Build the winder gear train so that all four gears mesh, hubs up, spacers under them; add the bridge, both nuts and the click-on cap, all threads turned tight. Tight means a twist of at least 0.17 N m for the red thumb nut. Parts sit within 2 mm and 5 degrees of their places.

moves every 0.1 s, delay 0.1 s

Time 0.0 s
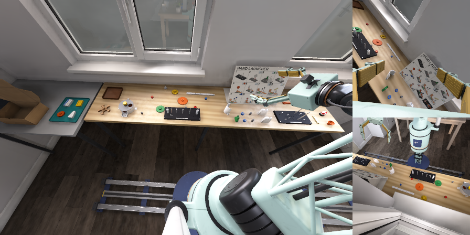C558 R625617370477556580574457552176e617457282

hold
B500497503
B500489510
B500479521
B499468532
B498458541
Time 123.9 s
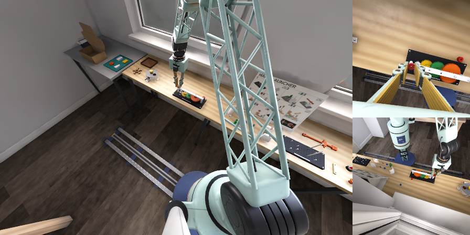C558 R509683445500600500580500440023e527509369

R499500500500541500500
R499500500500540500500
R500500500500541500500
R500500500500541500500
R500500500500540500500
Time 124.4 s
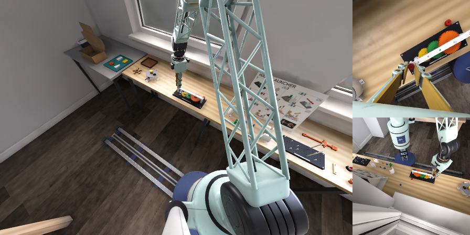C558 R509683445500600500516500401023e527509369

R500500500500540500500
R500500499500541500500
R500500499500541500500
R500500499500541500500
R500500499500540500500
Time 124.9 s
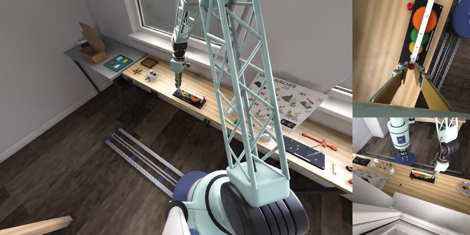C558 R509683445500600500444500417023e527509369

R500500499500540500500
R500500499500541500500
R499500499500541500500
R499500499500540500500
R499500499500540500500
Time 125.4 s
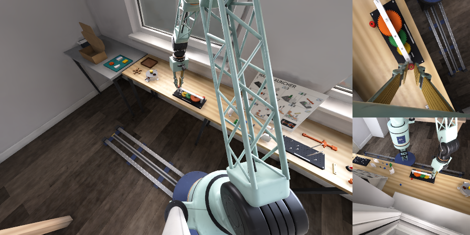C558 R509683445500600500402500478023e527509369

R500500499500541500500
R499500499500541500500
R499500499500541500500
R499500499500541500500
R499500499499540501500
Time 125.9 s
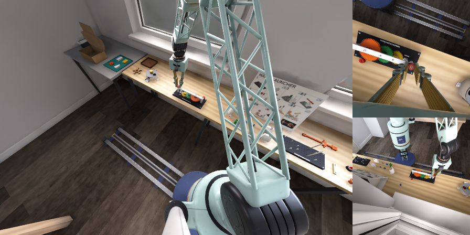C558 R509683445501600500415500552023e527509369

R499500499499540501500
R499500499500540501500
R499500499500541500500
R499500499500541500500
R499500499500541501500
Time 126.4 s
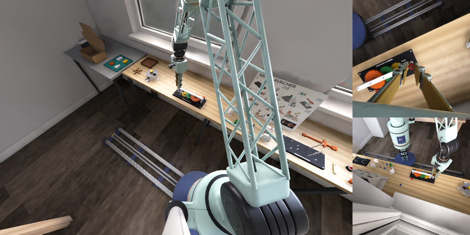C558 R509683445500600500474500597023e527509369

R499500499500540501500
R499500500500540500500
R499500500500541500500
R499500500500541500500
R499500500500540501500
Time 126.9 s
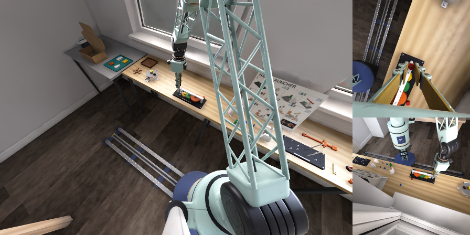C558 R509683445501600500548500588023e527509369

R499500500500540501500
R499500500500541501500
R499500500500534501500
R499500500500519500500
hold
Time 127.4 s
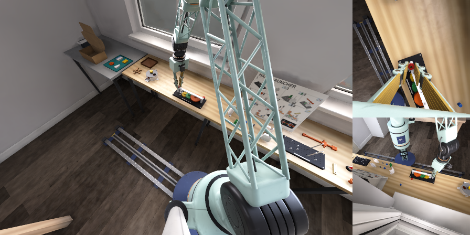C558 R509683445500600500590500543023e527509369

hold
R499500500500499500510
R499500500500499500509
hold
hold
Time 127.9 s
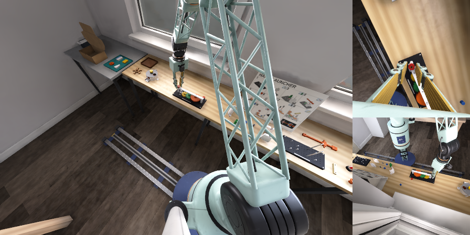C558 R509683445500600500590500543032e527509369

R500500500500499500500
R500500500500486500500
R500500500500470500500
R500500500500461501500
R500500500500459501500
R501500500500459500500
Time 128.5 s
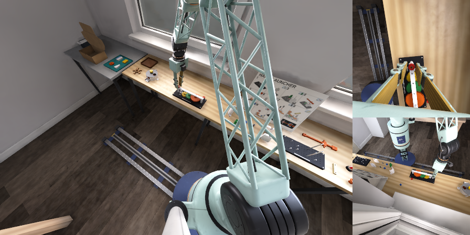C558 R509683445500600500563500578032e527509369

R500500500500459500500
R500500500500460500500
R500500500500460500500
R500500500500459500500
R500500500500459500500
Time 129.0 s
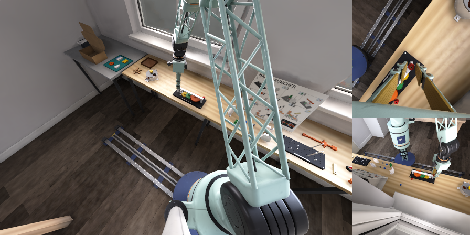C558 R509683445500600500492500600032e527509369

R500500500500460500500
R500500500500460500500
R500500500500459500500
R500500500500459500500
R500500500500460500500
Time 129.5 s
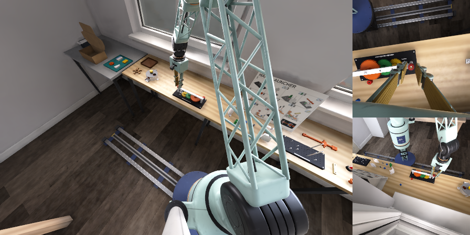C558 R509683445500600500425500566032e527509369

R500500500500460500500
R500500500500459500500
R500500500500459500500
R500500500500460500500
R500500500500459500500
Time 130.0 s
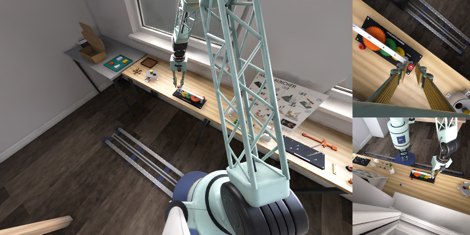C558 R509683445500600500400500496032e527509369

R500500500500459500500
R500500500500460500500
R500500500500460500500
R500500500500459500500
R500500500500459500500
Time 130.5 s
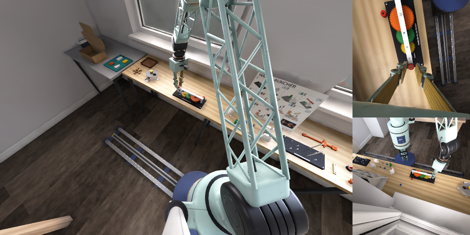C558 R509683445500600500430500428032e527509369

R500500500500460500500
R500500500500460500500
R500500500500459500500
R500500500500459500500
R500500500500460500500
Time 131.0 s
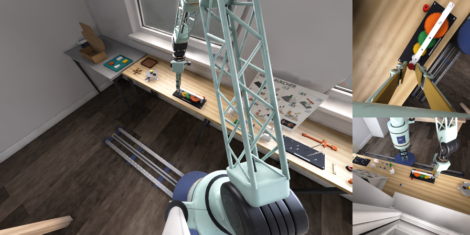C558 R509683445500600500499500400032e527509369

R500500500500460500500
R500500500500459500500
R500500500500459500500
R500500500500459500500
R500500500500460500500
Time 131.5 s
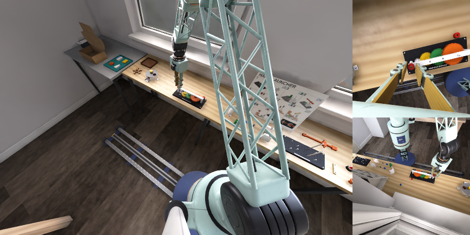C558 R509683445500600500568500427032e527509369

R500500500500460500500
R500500500500460500500
R500500500500462500468
R500500500500476500500
hold
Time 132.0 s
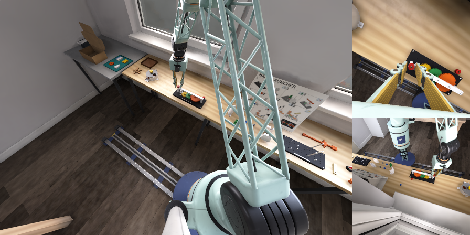C558 R509683445500600500599500490032e527509369

hold
R499500500
R499500500500500500500
R499500500500503500500
R499500500500517500500
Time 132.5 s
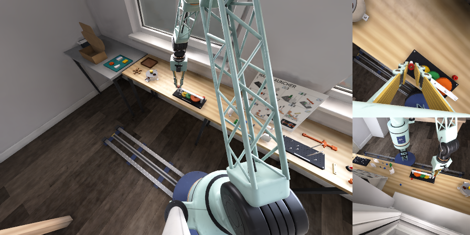C558 R509683445500600500600500492023e527509369

R499500500500532500500
R499500500500540500500
R499500500500541500500
R499500500500541500500
R499500500500541500500
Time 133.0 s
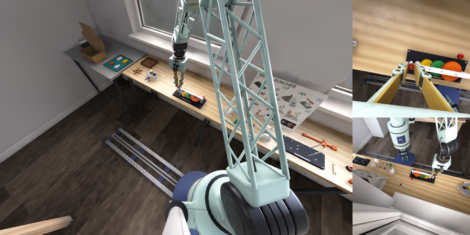C558 R509683445500600500577500436023e527509369

R499500500500541500500
R499500500500541500500
R499500500500541500500
R499500500500541500500
R499500500500541500500
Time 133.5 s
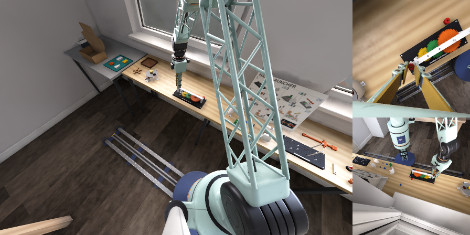C558 R509683445500600500513500401023e527509369

R499500500500542500500
R499500500500541500500
R499500500500541500500
R499500500500541500500
R499500499500542500500
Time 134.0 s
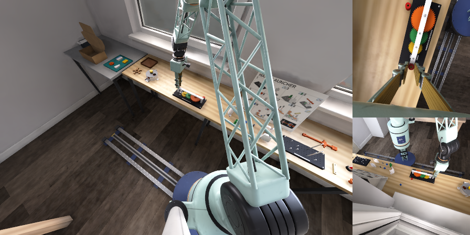C558 R509683445500600500441500419023e527510369

R499500499500541500500
R499500499500541500500
R499500499500541500500
R499500499500542500500
R499500499500541500500
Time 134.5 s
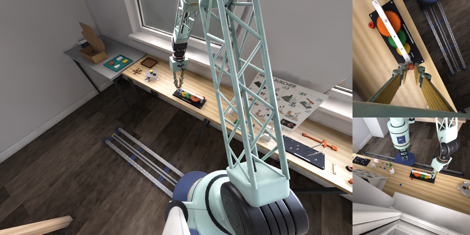C558 R509683445501600500402501481023e527510369

R499500499500539501500
R499500500500533501500
R499500500500527501500
R499500500500520500500
R499500500500515500500
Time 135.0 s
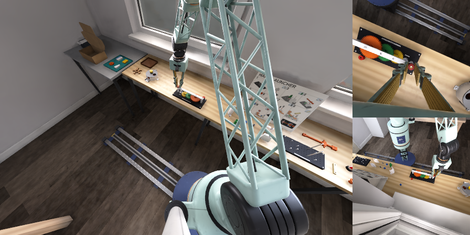C558 R509683445500600500408500539023e527510369

R499500500500509501500
hold
hold
R499500500500501500510
hold
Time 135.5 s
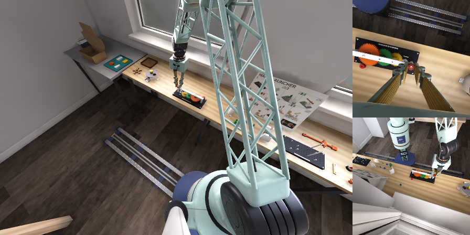C558 R509683445500600500412500548023e527509369

hold
hold
hold
hold
hold
R501492500
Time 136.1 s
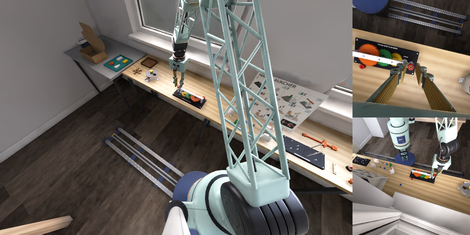C558 R509683445500600500413500549033e527509369

R505485499500500499511
R519484495500501499500
R533491491500502500500
R546498487500502501500
R551502486499502500500
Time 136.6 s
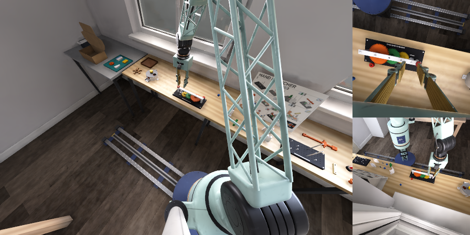C558 R522678441500600501414500551044e535503366

R554505486499503500500
R553507486499503499500
R554506485500503499500
R553505485
R552505485499502499500
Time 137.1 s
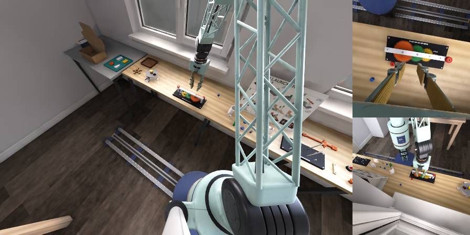C558 R550681433499600501416499555044e553499365

R548507487499502499500
R536514490499502498500
R523520494
R510520497
R504514498
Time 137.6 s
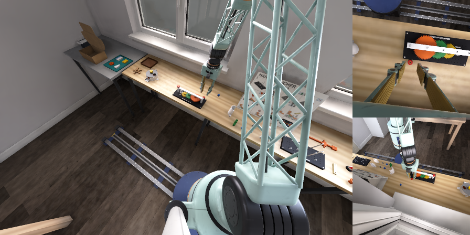C558 R567688429499600500418500557044e564503367

R500506500500500499500
hold
R499500500
hold
hold
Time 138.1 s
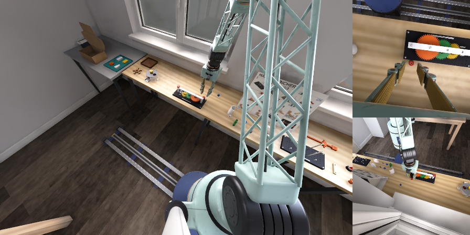C558 R567690429500600500418500557044e564504369

hold
R500508500
R500516500
R500521500
R500520500
R500516500
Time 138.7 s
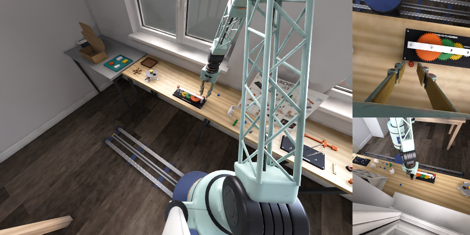C558 R567697429500600499418500557044e564509373

R500511500
hold
hold
hold
hold
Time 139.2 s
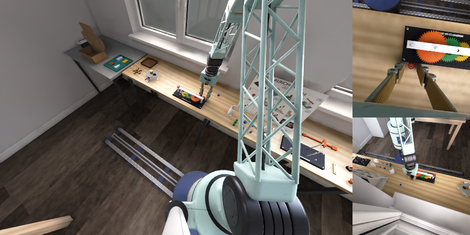C558 R567700429500600500418500557044e564511374

R500501500500500500460
R500500500500500500460
R500500500500500500460
R500500500500500500467
hold
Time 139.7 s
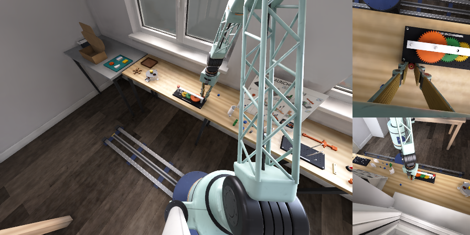C558 R567700429500600500418500557023e564511374

hold
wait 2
R500492500
R500483499500498500500
R498472495500490500500
R495468491500480500500
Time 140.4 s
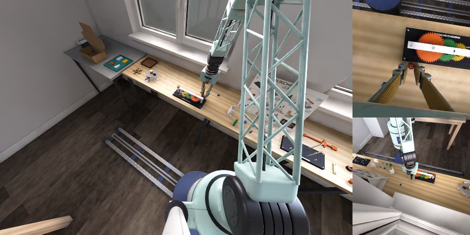C558 R567694428500600501414500552023e564506370

R493470487499472500500
R492478486499468500500
R492485485498466500500
R492486485499466500500
R492487485499467500500
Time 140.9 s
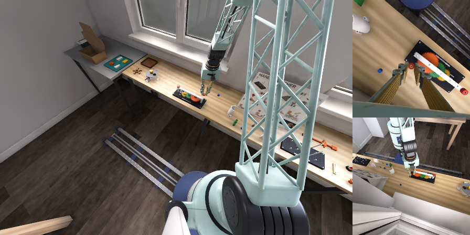C558 R562682420500600501400500496023e561495361

R492488485499467500500
R492489485499468500500
R493490487499470500500
R494495489499475500500
R496502492499481500500
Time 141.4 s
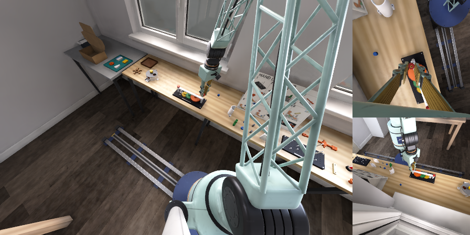C558 R559677413500600501418501443023e558489356

R498507495499489500500
R499508498499495500500
R499506500
hold
hold
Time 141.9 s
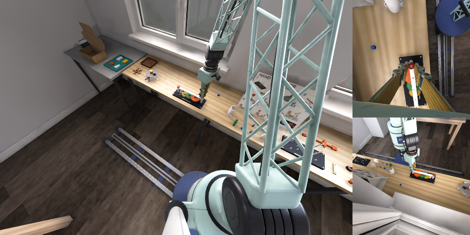C558 R558680412500600500425500434023e557491357

hold
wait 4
R501501500
R501503500
R500504501
R500503500
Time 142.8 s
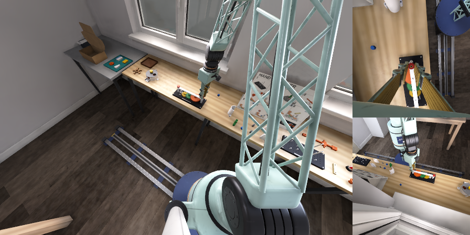C558 R558681412500600500425500434023e558491358

R500502500
R500503500
R500503500
hold
hold
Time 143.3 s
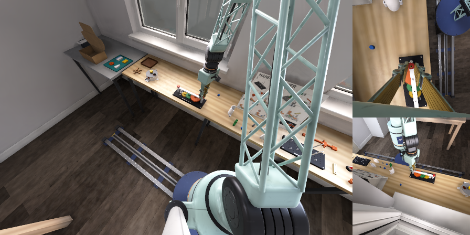C558 R558682412500600500425500434023e558492359

R501501500500517500500
R501501500500534500500
R501501500500542500500
R501501500500542500500
R501501500500542500500
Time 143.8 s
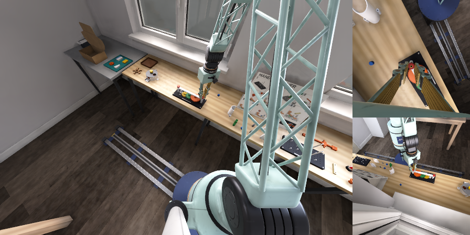C558 R558682412500600500401500484023e558492359

R501501500500542500500
R501501499500542500500
R501501499500542500500
R501501499500542500500
R501501499500542500500
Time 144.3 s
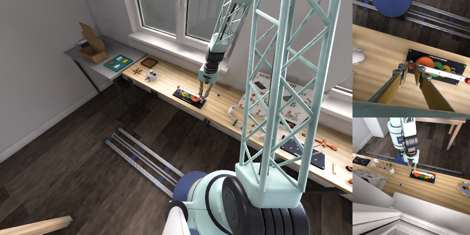C558 R559682412500600500419500558023e558492359

R500501499500542500500
R500501499500542500500
R500501499500542500500
R500501499500541500500
R500501499500541500500
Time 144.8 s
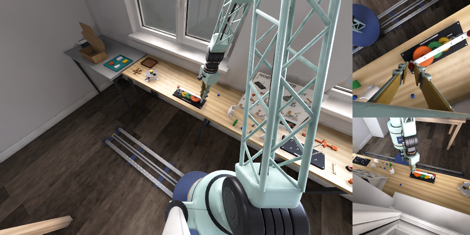C558 R559682412500600500483500599023e558492359

R500501499500542500500
R499501499500542500500
R499501500500541500500
R499501500500541500500
R499501500500542501500
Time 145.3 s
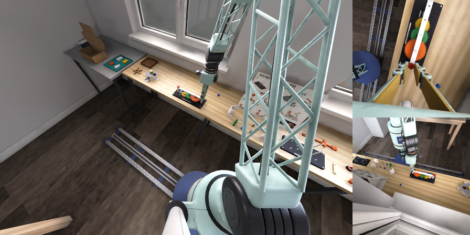C558 R559682411501600500557500582023e558492359

R499501500501542500500
R499501500500542500500
R499501500500541500500
R499500501500530501500
R499500501500514500500
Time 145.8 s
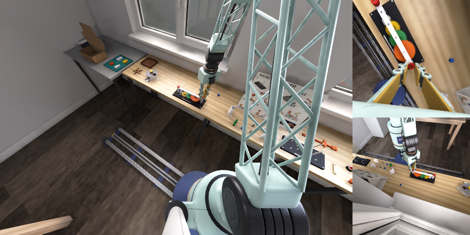C558 R558682411500600500597500524023e558492359

R500500501
hold
R500500501501500501510
hold
hold
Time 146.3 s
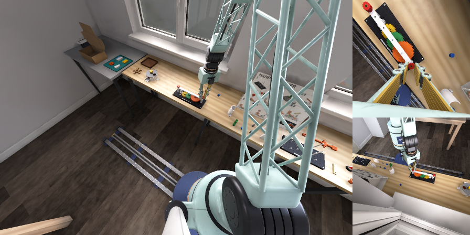C558 R558682411500600500598500521027e558492359

hold
hold
R500500500500489500500
R500500500500473500500
R500500500500462500500
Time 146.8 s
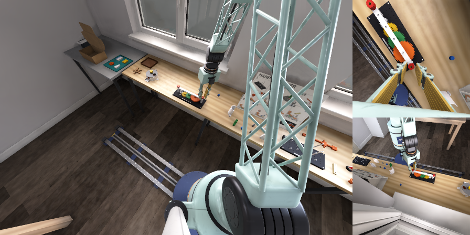C558 R558682411500600500592500539033e558492359

R500500500500459500500
R499500501500459500500
R499500501500459500500
R500500500500459500500
R500500500500460500500
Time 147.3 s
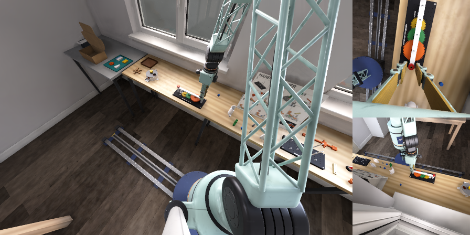C558 R558682412500600500539500592033e558492359

R500500500500460500500
R500500500500459500500
R500500500500459500500
R500500500500460500500
R500500500500460500500
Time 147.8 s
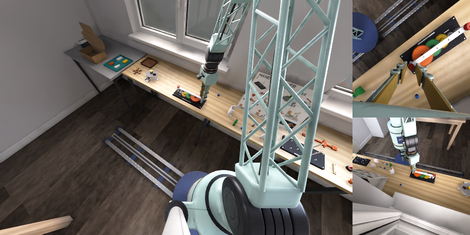C558 R558682412500600500465500594033e558492359

R500500500500459500500
R500500500500459500500
R500500500500460500500
R500500500500460500500
R500500500500459500500
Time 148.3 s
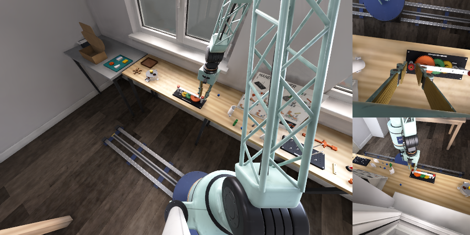C558 R558682412500600500410500544033e558492359

R500500500500459500500
R500500500500460500500
R500500500500460500500
R500500500500459500500
R500500500500459500500
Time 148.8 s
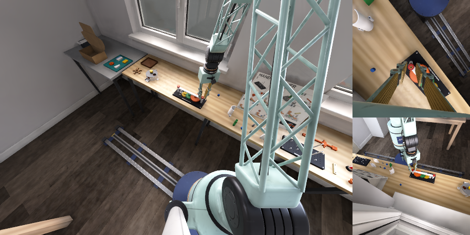C558 R558682412500600500405500470033e558492359

R500500500500459500500
R500500500500460500500
R501500500500460500500
R501500500500460500500
R500500500500459500500
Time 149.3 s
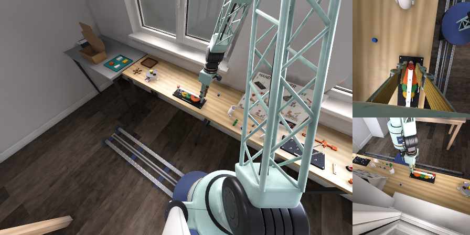C558 R558682412500600500452500412033e558492359

R499500500500459500500
R500500500500459500500
R500500500500460500500
R500500500500460500500
R500500500500459500500
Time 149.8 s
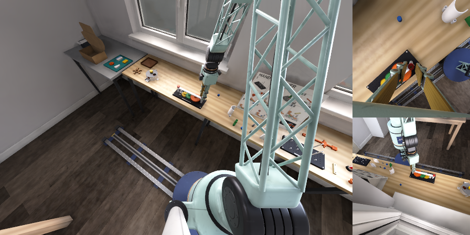C558 R558682412500600500525500403033e558492359

R500500500500459500500
R500500500500460500500
R500500500500460500500
R500500500500459500500
R500500500500460500484
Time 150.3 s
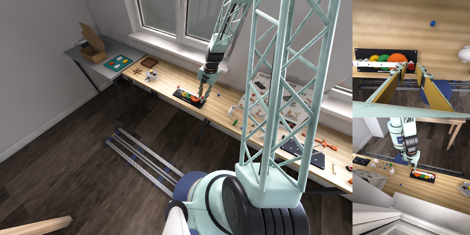C558 R558682412500600500585500448033e558492359

R500500500500473500500
hold
R500500500500499500500
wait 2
R500500500500501500500
R500500500500514500500
